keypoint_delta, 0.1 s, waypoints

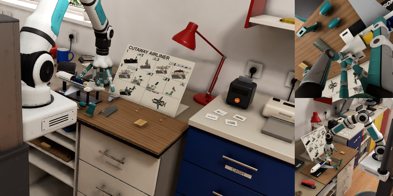R -164 534 1389, 0 100 0, 52 0 85, 6, tips 0 -11 145, 103 -34 138, 5 10 145, -6 9 146, -104 -34 137. Base. Camera 661, 5 39 92, 99 -13 0

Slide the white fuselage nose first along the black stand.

R462499523483500473516500527t500539461i491503506m480469466r521467465l507502504 B500500500
